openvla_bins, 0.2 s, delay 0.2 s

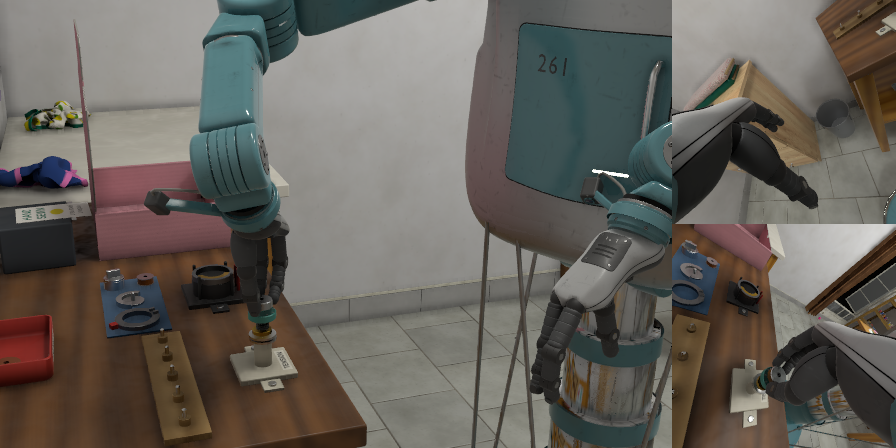R -89 87 998, 0 94 33, 29 -32 90, 22, tips 15 27 125, 24 63 126, 6 64 126. L 241 140 835, 0 94 33, 75 -22 63, 96, tips 15 12 123, 21 -106 124, 4 -106 125. Camera 1306, 0 -94 -33

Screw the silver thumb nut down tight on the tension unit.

128 128 128 128 214 158 14 128 128 128 127 127 127 128 128 128 128 128 128 128 128 128 255 128 128 128 128 128 128 128 128 128
